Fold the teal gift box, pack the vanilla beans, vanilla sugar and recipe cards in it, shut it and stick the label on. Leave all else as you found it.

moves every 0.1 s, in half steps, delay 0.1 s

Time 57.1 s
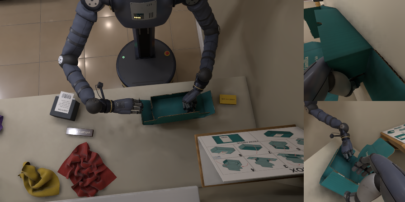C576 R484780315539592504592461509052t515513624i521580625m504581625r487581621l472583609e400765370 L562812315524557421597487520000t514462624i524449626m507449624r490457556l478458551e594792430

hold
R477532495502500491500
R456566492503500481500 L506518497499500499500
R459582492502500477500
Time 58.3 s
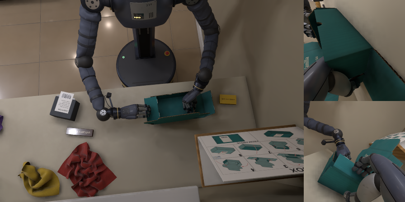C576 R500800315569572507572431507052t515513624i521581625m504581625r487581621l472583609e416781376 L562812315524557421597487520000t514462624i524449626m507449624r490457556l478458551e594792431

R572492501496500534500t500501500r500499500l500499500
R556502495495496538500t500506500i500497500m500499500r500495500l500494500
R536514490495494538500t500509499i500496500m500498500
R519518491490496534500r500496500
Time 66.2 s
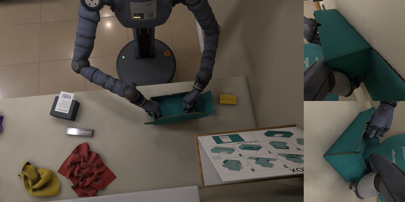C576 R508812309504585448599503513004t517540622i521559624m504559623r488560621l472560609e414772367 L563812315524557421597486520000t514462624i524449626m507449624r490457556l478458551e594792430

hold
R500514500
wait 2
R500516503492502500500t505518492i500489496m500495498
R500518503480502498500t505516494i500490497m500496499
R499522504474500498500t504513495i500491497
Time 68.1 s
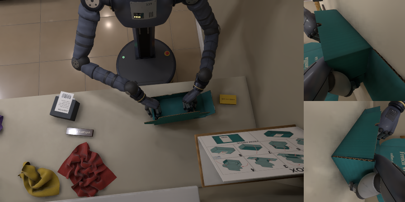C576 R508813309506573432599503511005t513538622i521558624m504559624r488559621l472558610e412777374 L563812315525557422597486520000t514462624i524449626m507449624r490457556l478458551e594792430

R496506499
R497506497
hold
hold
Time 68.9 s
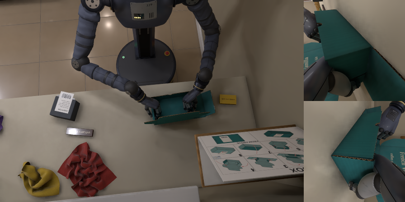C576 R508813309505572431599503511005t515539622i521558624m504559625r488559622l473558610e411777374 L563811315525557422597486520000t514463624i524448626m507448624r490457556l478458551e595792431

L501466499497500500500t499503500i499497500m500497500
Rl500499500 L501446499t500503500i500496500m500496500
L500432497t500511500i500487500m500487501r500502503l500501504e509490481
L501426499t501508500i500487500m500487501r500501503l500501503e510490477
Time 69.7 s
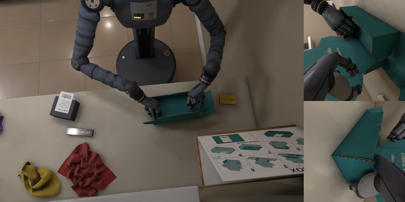C576 R508813309506572431599503511005t515539623i521558625m504559624r487559621l472557609e411777374 L568787316525556421597486520026t515473624i524432626m507433625r490459562l478460557e602786425

Rt500515494i499491497l501500500 L500500497r500500502
Lr500500502
Lr500501502l501500501
Lt500504501i500495501m500498501r500501502
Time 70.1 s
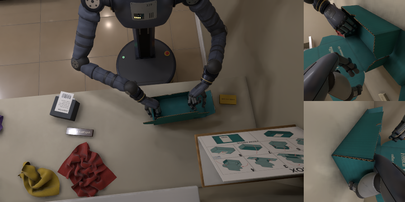C576 R508813309506572431599503511005t514539623i521558625m504559624r487559621l473558610e411777374 L568786316525556421597486520026t515474624i524432626m506433625r490459565l478461559e602786425

Lt500516502i500483502m500488502r500503513l501502505
Lt500528501i498470500m499476502r498488541l501500526
Lt501531499i497470498m498470501r496461554l497477546
Lt501524497i498481497r497435541l492442540
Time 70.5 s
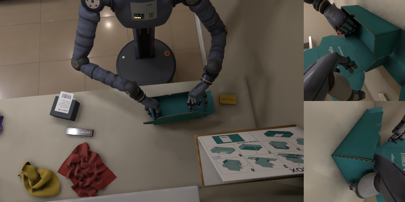C576 R508813309505572431599503511005t514539623i521558625m504559624r487559621l473558610e411777374 L568787316525556421597486520077t515499626i522404627m506410628r488450606l479460587e602786425

Li499490497m498484497r500451517l492441519
Li500496499r501475501l496458497
Lr501488497l500487495
Lm500498500l500493496
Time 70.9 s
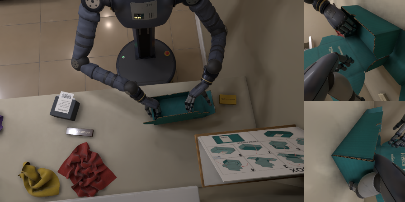C576 R508813309505572431599503511005t514539623i521558625m504559624r487559621l473558610e411777374 L568787316525556421597486520096t515512623i521394624m504394625r488399623l472400605e602786425

Lt500498501i500502501m500502501r500497499l500498499
R499504499 L504502501504502504500t499487501i500513501m500511500r500510500l500507503
R496502499 L510504504512502508500t500484501i500515501m500512500r500512500l500511505
R494502497 L519506506519504515500t500487501i500512500m500511500r500511500l500509504
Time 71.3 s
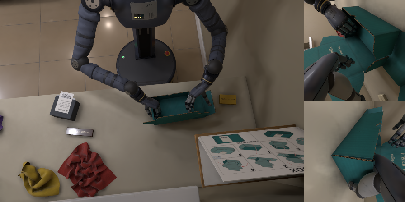C576 R507813309505572431599503511005t514539623i521558625m504559624r487559621l473558610e411777374 L569787317522560423597488519083t515503624i521406626m504403625r488403622l472406607e603785424

R491502498t500515494m500497499l500499499 L523508510525504520500t500494500i500511500m500512500r500512500l500509502
R489502498 L526508510528506523500i500512500m500512500r500512500l500512501
R486502498 L526508510528506523500t500499498i500512500m500512500r500512500l500511500
R486502498 L526510510528506523500t500492499i500511500m500512500r500512500l500510499
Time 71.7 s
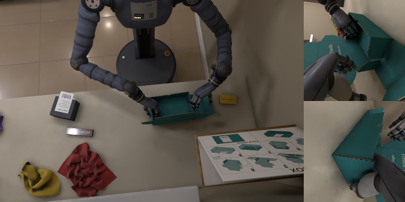C576 R505813309505572431599503511005t514539623i521559625m504559625r487558621l473557609e409777374 L574789319508576435599501514062t515496624i521420625m504417625r488417622l472420610e607781422

R487502496 L526510510528506523500t500489500m500512500r500512500l500503499
R489502498 L526508510529504524500t500489500i500505500m500505500r500505500l500504500
R491502498 L526508510529504524500t500488500i500504500m500505500r500504500
R493504499 L524512509528506523500t500497500m500502500
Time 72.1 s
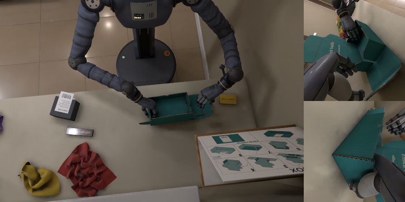C576 R503813308505572430599503511005t514539623i521559625m504559625r487558621l473557609e407776375 L579792323492588453598516512040t515483624i521428626m504427625r488427622l472426609e609778418

R496506499 L524512509528506523500t501487498i500510498m500506499
R497508500 L524512509528506523500t500499500i500501500m500501500
L527512509528506523500t501487498i500505499m500503499
L527512509528506523500t499501501i500496501m500498500
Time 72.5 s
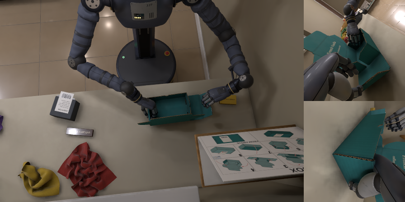C576 R503813308505572431599503511005t514539623i521559625m504559625r488558621l473557609e407776375 L584794325474592472594530512028t516475624i521433625m504431625r488429622l472427609e609775413

L524512509528506523500
Rt499515494i499490496l500501500 L522512509525504520500
L519510506521504516500i500498500
L513506504515502511500t500501500
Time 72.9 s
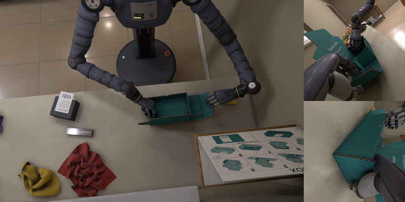C576 R503813308505572431599503511005t514539623i520559625m504559625r487558621l473558609e407776375 L588797328459590490589542515031t515476625i521430625m504430625r488429622l472427609e608773407

hold
hold
hold
hold
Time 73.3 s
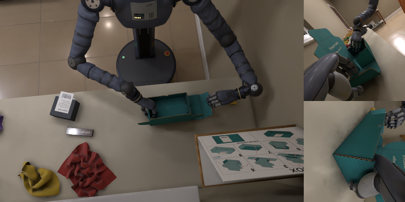C576 R503813308505572431599503511005t514539623i520559625m504559625r487558621l473558609e407776375 L588797328457590492588544516032t515477625i521430625m504430625r488429622l472427609e608772406

hold
L500502500
hold
L500500500
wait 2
R500508500496498504500 L506500497500502500500
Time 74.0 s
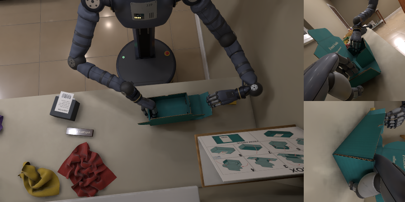C576 R503813308505572431599503511005t514539623i520559625m504559625r487558621l473558609e407776375 L589797329457590492588544516032t515477625i521430625m504430625r488429622l472427609e608772406

R501508499495498509500 L510500492500504500500
R503508500495500512500
R501510499495500512500t498515494r500499500 L503502497
hold
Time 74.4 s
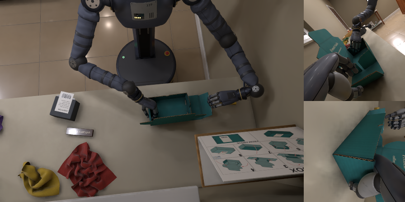C576 R503813308500571430599510511005t514539623i520559625m504559625r487558621l473558609e409776373 L590797328457590493589544515032t515477625i521430625m504430625r488429622l472427609e608771404

hold
hold
L489520498t500495500i500504500m500504500r500504500l500504500
L479540497500498500500t500494500i500505500r500505500l500505500
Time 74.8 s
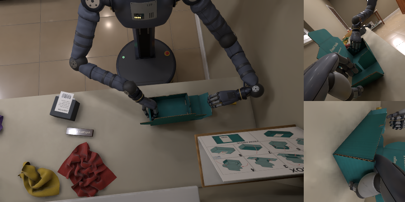C576 R503813309500571430599511511005t514539623i520559625m504559625r487558621l473558609e409776373 L589798328457590493589544515031t515476625i521430625m504430625r488430622l472428609e607772404

L476546497i500505500m500504500r500505500l500505500
L481538497t500495500i500505500m500504500r500505500l500505500
L490524496t500496500i500505500m500504500r500505500l500505500
Lt500496500i500505500m500504500r500505500l500506500
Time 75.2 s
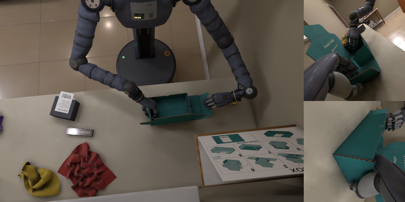C576 R503813309500571430599511511005t514539623i520559625m504559625r487558621l473558609e409776373 L585806327457590493589544515018t515469625i521437625m504436625r488437622l472434609e605775405

Lt500495500i500505500m500504500r500505500l501506500
Lt500495500i500505500m500504500r500505500l501506500
L496498499501500493500t500495500i500505500m500505500r500505500l500506500
L491494498502500486500t500495500i500505500m500505500r500505500l500505500
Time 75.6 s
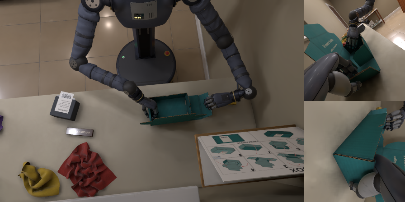C576 R503813309500571430599511511005t514539623i520559625m504559625r487558621l473558609e409776373 L585806327459591493589542516006t515463625i521443626m504441625r488443622l473442609e605775405

L479478497505500477500t500495500i500506500m500505500r500505500l500505500
L466458493506500470500t500495500i500505500m500505500r500505500
L453448492506500467500t500499499m500505500r500501499
L444446490506500470500t501490497i499505498m500501499r500502499l500504500
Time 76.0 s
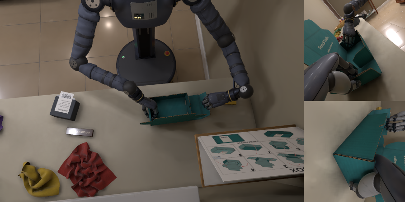C576 R503813309500571430599511511005t514539623i520559625m504559625r487558621l473558609e409776373 L579799327478597496596522517001t515463626i521448626m504447625r488447622l472446610e607773404

L436450490504500471500t502476491i499510496m500503498r500503498l500502499
Rt498515494m500498499r500498499 L432458489504500471500t504463483i499514493m501506496r500504498l501503499
R501508499499500501500 L423466486504500469500t505459479i499514493l502505498
L416472485506500470500
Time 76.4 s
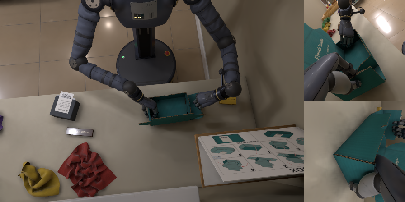C576 R503813308499571429599511511005t513538623i520558624m504558624r487557621l473558609e409776373 L566790325501600500599499516000t515463625i524450625m504448624r487447621l472445610e604769396

L410482486505498474500t504461480i495514493
L414494487503498479500t503470487i497512495m500504498r501503499l501505499
L447500490501498493500t501489497i499504499m500502500r500501500l500502499
L486500495499498507500t500501500i500499500m500499500r500499500l500500499
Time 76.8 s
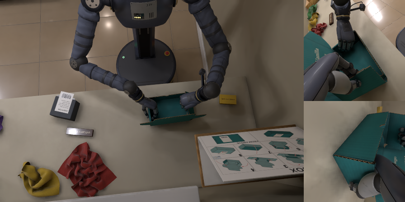C576 R503813308499571429599512510005t513538623i520558624m504558624r487557621l473558609e410776373 L551786323517598503597482516000t515463626i524449626m505448624r487447622l472443611e596767386

L516490501497498519500t500502500i500498500m500498500r500498500l500498500
L530476503494500527500t500502499i501495500m500496499r500496500l500498500
L543466507493500534500t500502499i501496500m500495500r500496500l501497500
L558466510495498538500t500509499i500488500m500488501r500492499l501490499
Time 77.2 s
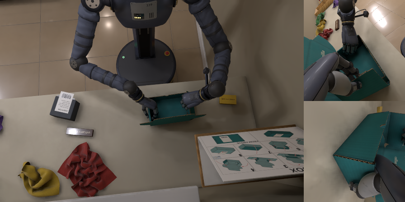C576 R503813308499571429599512511005t513538623i520558624m504558624r487557621l473558609e410776373 L556781324500600499599500517007t515467625i524445625m505444624r487443622l473441610e600768391

L584482515495500538500t500516499i500481500m500485501r500482500l500486499
L603498515495500538500t500519499i498477500m500482501r500478500l498480499
Rt500516494r500499500 L601510514495500538500m500485500l499485499
L584514509496500537500t500507500i497492500m500490500l500490499
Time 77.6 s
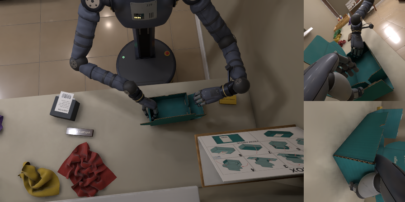C576 R503813308499571429599512511005t513538623i520558624m504558624r487557621l473558609e410776373 L574779327471596495594529516046t515485624i523423626m505425625r487422622l472421610e608770401

L548510504497500524500t500502500i498497500
L516506501l500499500
L500502500
hold
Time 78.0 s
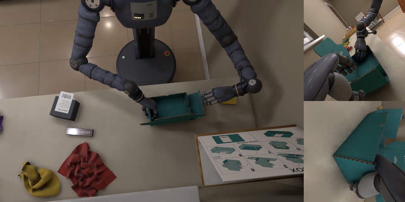C576 R503813308499571429599512511005t513538623i520558624m504558624r487557621l473558609e410776373 L580780328461592493590540516052t515487624i521420626m504420625r487419621l473417609e608770404

L501506499500500500500
L511532502499500507500
L523562505498498517500
L530576506497498524500
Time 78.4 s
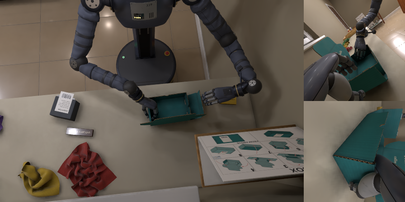C576 R503813308499571429599512511005t513538623i520558624m504559624r487557621l473558609e410776373 L582787328456589492588545516052t515487624i521420626m504420625r487419621l473417609e607773405

L523576505497498524500
L493560496495498526500
L458542486494500530500
Rt500517493m500499500 L434530480494500530500
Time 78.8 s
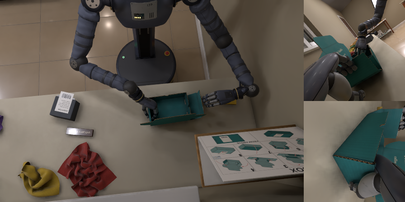C576 R503813308499571429599512511005t513538623i520558624m504559624r487557621l473558609e409776373 L581799328438578488576563515052t515487624i521420626m505420625r487419621l473417609e602778405

L421522479494500527500
L420508481499500510500
L424492482502500491500
L427486482505500474500m499499500
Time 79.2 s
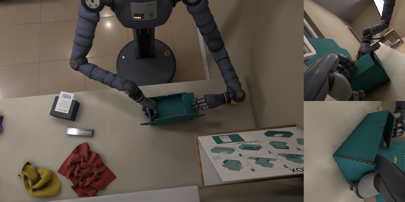C576 R503813308499571429599512511005t513538623i520558624m504559625r487557621l473558609e410776373 L564800324432572487571569513052t515487624i521419625m505420625r487419621l473417609e594784404

L433492482507500466500t500499500m499500500r500502500l500503500
L450502481507504463500i500501500r500501500l500501500
L467512483504506463500t500499500i500504500m500500501r500504500l500504500
L484516488498504463500i500505500r500505500l500505500
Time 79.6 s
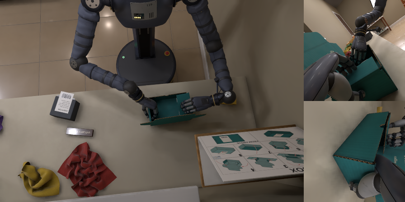C576 R503813308499571429599512511005t513538623i520558624m504559625r487557621l473558609e410776373 L554801320453588492587547514052t515487624i521420626m504419625r487421621l473419609e593782400

L494516495494500465500i500501500l500504500
L500516497489498465500t500491499i500502499m500502499
L500516497484498464500
L500514497482496467500t500492500i500504500m500503500r500501500l500501500
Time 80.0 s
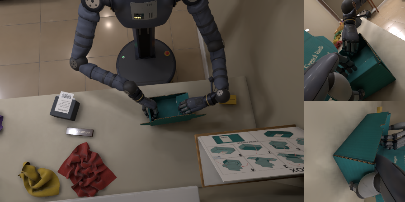C576 R503813308499571429599512511005t513538623i520558624m504559625r487557621l473558609e410776373 L554804319478596485596524512045t516482624i521423625m504421625r487425621l473423609e595781401

L500512497477494468500i500504500m500503500r500502500l500502500
L501514496475494471500i500505500l500503500
L503512494472494474500t499496500i500505500m500503500r500504500l500504500
L505514494468496479500i499505500m500503500
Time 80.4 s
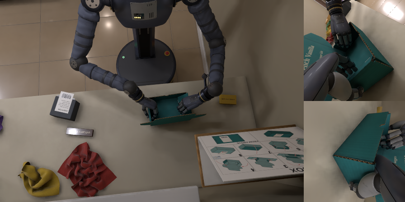C576 R503813308499571429599512511005t513539623i520558624m504559625r487557621l473558609e410776373 L555807318500595467599505514038t515478624i521426625m504424625r487428621l473426609e597782407

Rt501517493 L507516495465496485500t500496499m500503500r500503500l500503500
L508516497463496488500t500496499i500505499m500503499r500503500l500503500
L510516495461496489500t500496500m500503500r500503500l500503500
L508516497463498490500t500497500
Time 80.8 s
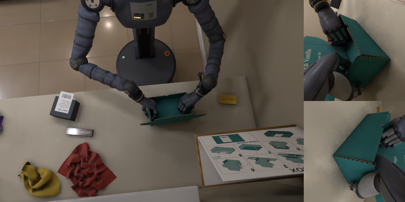C576 R503813308499571429599512511005t513539623i520558624m504559625r487557621l473558609e410776373 L556809316510582443599499516030t515473623i521428625m504428625r487432621l473430609e599786417

L507510495476498494500
Lt500498499i499505500
L504506496t500496499i499507500m500502500r500501500l500501500
Lt500495499i499508499m500503499r500502500l500502500
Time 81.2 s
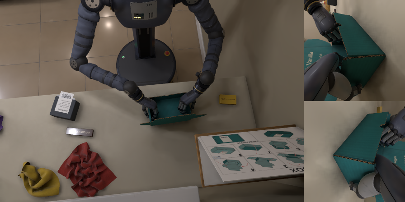C576 R503813308499571429599512510005t513539623i520558624m504559625r487557621l473558609e410776373 L557809316513575435599498517026t515470623i521428625m504429625r487433621l473431609e599788422

Lt501495499i500509499m500503499l500502500
R501502499500500500500 L501502499500500500500t501494499i500510499m500503500r500502500l500502500
Lt501493498i500510498m500502500l500502500
Lt501491498i500511498m500503500r500502500
